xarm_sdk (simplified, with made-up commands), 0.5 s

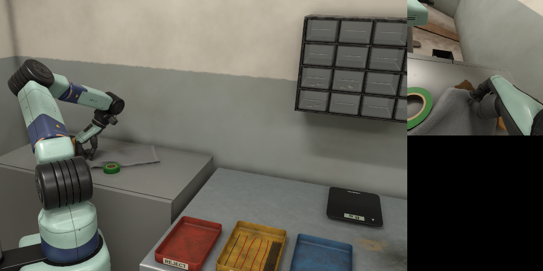R 143 510 22, 0 0 -100, -100 -9 0, 0, tips 19 44 122, 20 60 126, 5 54 125, -13 50 122, -28 52 109. Camera -25 -921 624, 40 85 -34, 91 -42 2
arm.set_servo_cartesian([143.2, 510.2, 22.2, -179.9, 0.3, -85.0])
arm.set_gripper_position(0)
arm.move_thumb(19.4, 44.4, 122.1)
arm.move_index(19.9, 59.5, 126.3)
arm.move_middle(5.3, 54.3, 125.0)
arm.move_ring(-12.5, 49.9, 121.9)
arm.move_little(-27.9, 51.5, 109.0)

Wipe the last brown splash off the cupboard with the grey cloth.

arm.set_servo_cartesian([133.9, 511.3, 21.1, -179.9, 0.2, -85.0])
arm.move_thumb(21.0, 77.7, 101.6)
arm.move_index(19.6, 32.9, 114.2)
arm.move_middle(5.1, 43.6, 119.3)
arm.move_ring(-12.5, 49.8, 121.9)
arm.move_little(-27.8, 51.5, 109.0)
